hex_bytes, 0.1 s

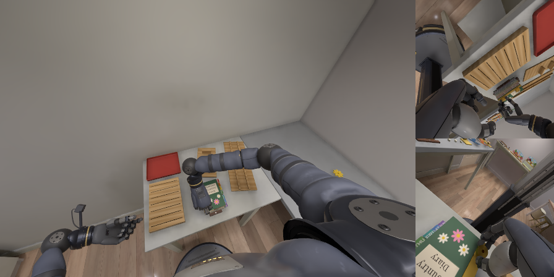R -12 699 216, 1 100 0, 42 0 -91, 17, tips 14 31 124, 24 61 125, 6 63 125, -10 40 59, -21 41 54. L -283 620 137, 93 -17 31, -16 -98 -6, 19, tips 15 -23 124, 15 -71 125, 7 -43 74, -10 -40 66, -21 -39 59. Base. Camera 771, 0 74 68, 100 0 0

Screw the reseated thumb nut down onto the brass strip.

8028028057FA7F49C2FAD800800800800800800800800800800800800800800800800800800800800800CE1800800800800800800800800800800800800800800800800800800
